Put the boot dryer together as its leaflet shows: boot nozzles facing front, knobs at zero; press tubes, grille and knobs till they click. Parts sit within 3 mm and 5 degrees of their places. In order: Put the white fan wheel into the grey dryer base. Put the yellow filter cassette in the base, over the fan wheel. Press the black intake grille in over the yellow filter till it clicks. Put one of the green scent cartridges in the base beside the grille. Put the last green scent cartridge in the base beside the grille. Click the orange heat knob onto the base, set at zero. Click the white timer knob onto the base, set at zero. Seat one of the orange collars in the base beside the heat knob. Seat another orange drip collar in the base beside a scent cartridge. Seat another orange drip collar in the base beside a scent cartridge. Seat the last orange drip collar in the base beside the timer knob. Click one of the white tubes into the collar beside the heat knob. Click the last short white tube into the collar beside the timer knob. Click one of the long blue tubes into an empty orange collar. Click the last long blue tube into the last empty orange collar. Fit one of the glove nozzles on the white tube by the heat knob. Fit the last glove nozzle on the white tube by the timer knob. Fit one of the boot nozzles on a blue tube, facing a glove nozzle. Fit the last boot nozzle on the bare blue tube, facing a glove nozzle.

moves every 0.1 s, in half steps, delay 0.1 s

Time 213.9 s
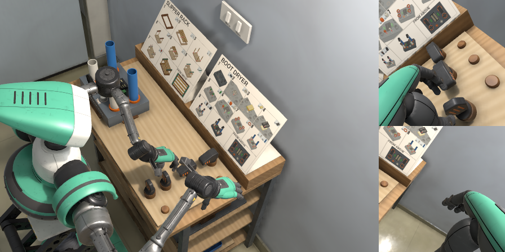C551 R538821432500600500585500553096t515488623i521606624m504606625r487607622l472604602e466801358 L494875494500600501416501446044t515483624i523424625m506424625r490460566l478461559e435817556

L500520500t500496500i500505500m501505500
L500520500t500496500i500505500m500505500e502502498
L500518500t500496500i500505500m500505500
L500516500t500495500i500505500m500505500
L500514500t500495500i500505500m500505500
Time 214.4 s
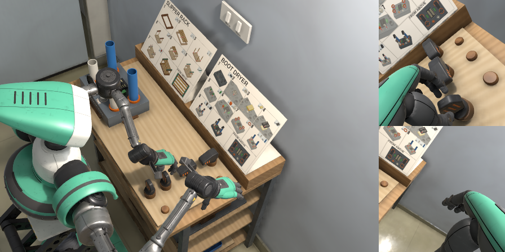C551 R538821432500600500585500553096t515488623i521606624m504606625r487607622l472604602e466801358 L494880494500600501416501446031t515478625i523432625m506432626r490460566l478461559e435818556

L500512500t500495500i500505500m500506500
L500508500t500495500i500505500m500506500
L500506500t500495500i500505500m500506500
L498506500t500495500i500505500m500506500
Lt500495500i500505500m500506500
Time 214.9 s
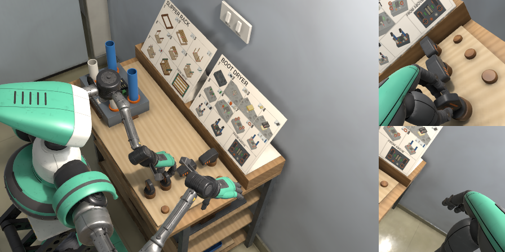C551 R538821432500600500585500553096t515488623i521606624m504606625r487607622l472604602e466801358 L494883494500600501416501446015t515470625i523439625m506440626r490460566l478461559e435820556

L500502500t500499500i500505500m500501500
Lt500494498i500502499m500503498
Lt501485495i499505497m499506496r500499498l501500498
L498500500t502477492i498508496m499510495r500500497
L500494500t502477492i498510496l501500497
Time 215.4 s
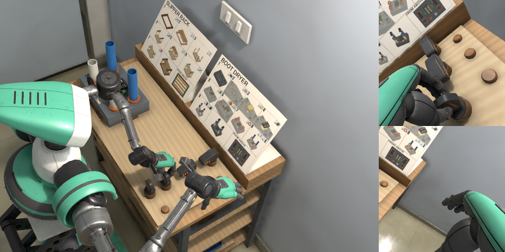C551 R538821432500600500585500553096t515488623i521606624m504606625r487607622l472604602e466801358 L494883494500600501416501446011t515468624i524442625m506442625r490460565l479461558e435820556

L500484500t502479492m499510495r500500497
L500474500r500500497l500500498
L500468500l500500498
L500460500m500511495r500500497l500500498
L498452500e498474502
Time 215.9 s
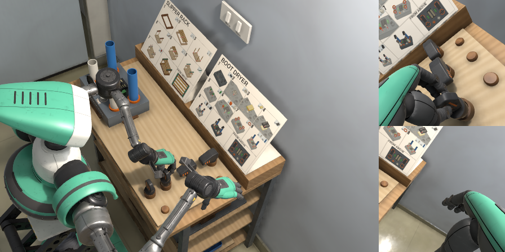C551 R538821432500600500585500553096t515488623i521606624m504606625r487607622l472604602e466801358 L494878494500600501416501446011t515467624i524442625m506442625r490460561l479461555e435819556

L497444504r500499497l500499498e495468507
L493436511e489468511
L481428526e477468527
L469424546r500499498l500499498e463466541
L455434566e445474559
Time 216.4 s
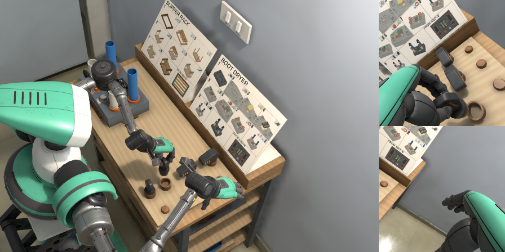C551 R539821432500600500585500553096t515488623i521606624m504606625r487607622l472604602e466801358 L491861498500600501416501446011t515467624i524442625m507442625r490459558l479460553e433811559

L449444577e429478567
L445456583r499498499e419488568
L444462587e409492565
L442472589e400496560
L440476590
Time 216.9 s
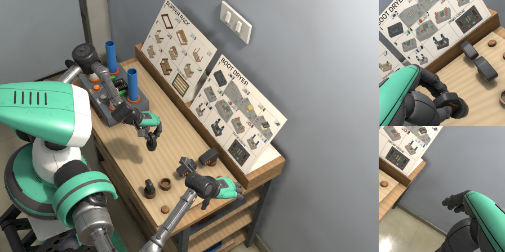C551 R538821432500600500585500553096t515488623i521606624m504606625r487607622l472604602e466801358 L477848519501600501416501446010t515467624i524442625m507442625r490457556l478459551e414806576

L440480592
L440482592
L440484592
L440484590
L440482590
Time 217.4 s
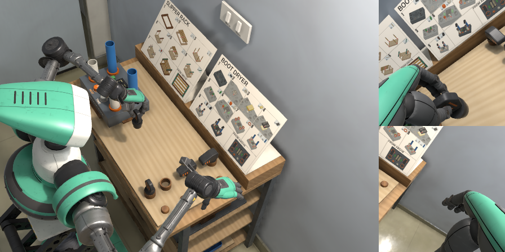C551 R538821432500600500585500553096t515488623i521606624m504606625r487607622l472604602e466801358 L462844543500600501416500446010t515467624i524442625m507442625r490457556l478459551e383809587

L440482590
L442484589
L442484591
L440482592
L440482592
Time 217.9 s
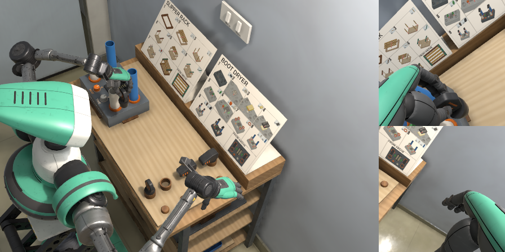C551 R538821432500600500585500553096t515488623i521606624m504606625r487607622l472604602e466801358 L446839567500600500416500446010t515467624i524442625m507442625r490457556l478459551e351813585

L440482590
L440482590
L442482591e448514468
L442482591e458516473
L440482592e469512476
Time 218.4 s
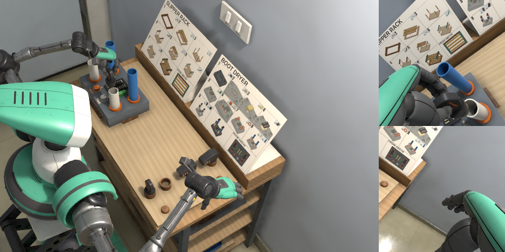C551 R538821432500600500585500553096t515488623i521606624m504606625r487607622l472604602e466801358 L430835591500600500416500446010t515467624i524442625m507442625r490457556l478459551e332816575

L440482590e476506481
L440486590e484504486
L440486590e489506491
L440494590
L444502587
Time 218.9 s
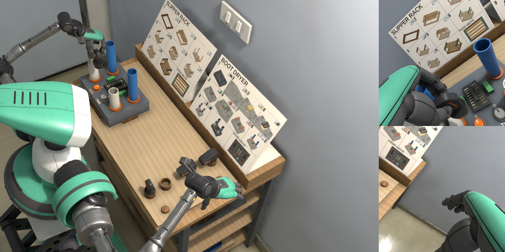C551 R538821432500600500585500553096t515488623i521606624m504606625r487607622l472604602e466801358 L415831615500600499416500446010t515467624i524442625m507442625r490457556l478459551e326818570

L454520572
L466532552
L481536528
L491532511
L498518502
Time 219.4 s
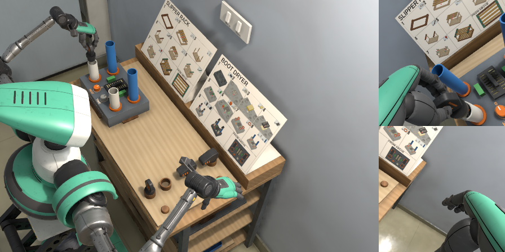C551 R538821432500600500585500553096t515488623i521606624m504606625r487607622l472604602e466801358 L405838630500600499416499446010t515467624i524442625m507442625r490457556l478459551e324819569

hold
hold
hold
L502502500502502498500
L502504500505504495500
L500508500
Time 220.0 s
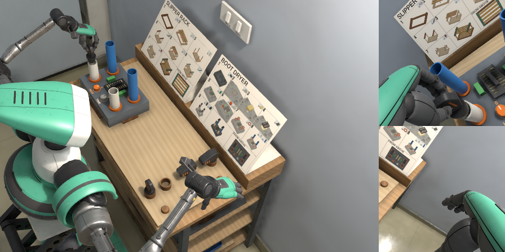C551 R538821432500600500585500553096t515488623i521606624m504606625r487607622l472604602e466801358 L406839630500600500415500447010t515467624i524442625m507442625r490457556l478459551e323819568

L500512498
L500518498500502500500
L500522500
L500522500
L500520500
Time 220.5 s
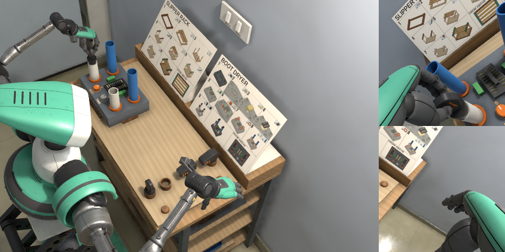C551 R538821432500600500585500553096t515488623i521606624m504606625r487607622l472604602e466801358 L406844630502600502414502448010t515467624i524442625m507442625r490457556l478459551e322819566

L498518500
L500514500
hold
hold
L500500500
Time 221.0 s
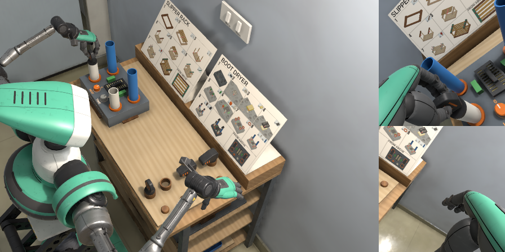C551 R538821432500600500585500553096t515488623i521606624m504606625r487607622l472604602e466801358 L406848630502600502414503448012t515468624i524441625m507442625r490457556l478459551e321819565

hold
Lt502485495i499508497m499508496
Lt500495499i499503499m500503499
L500502500t500501500i500499500m500499500
Lt500501500i500498500
Lt500501500i500498500m500498500
Lt500502500i500498500m500498500
L500496500t500505500i500494500m500492500r500501501l500501501
L500484500t500511500i500489500m500487500r500501502l501502503
L500468500t500510500i500488500m500487500r500502506l501502505
L500450500r500501504e514504514
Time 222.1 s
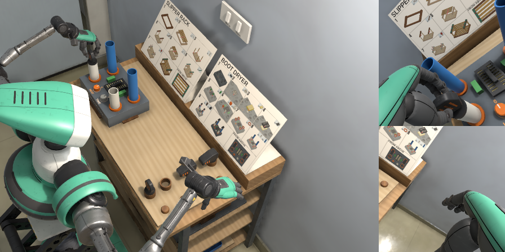C551 R538821432500600500585500553096t515488623i521606624m504606625r487607622l472604602e466801358 L406847630502600502414503448026t515474624i524434625m507433625r490458557l478460552e321819566

L502432498r500503504
L509416489500498500500r500502503l500500502
L519410474r500501503
L535420452498498500500r500500502l500500502
L548440432498498500500r500500502
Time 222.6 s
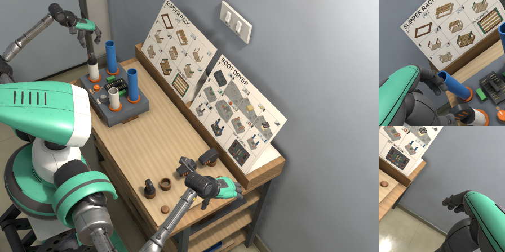C551 R538821432500600499585500553096t515488623i521606624m504606625r487607622l472604602e466801358 L408828627502600502415503448041t515481624i524426625m507425625r490461563l478461557e326818570

L559468418500498502500r500500502l501500502
L562490414500496502500r500499501
L564506412r500499501
L562516412498498498500
L562526412498498500500
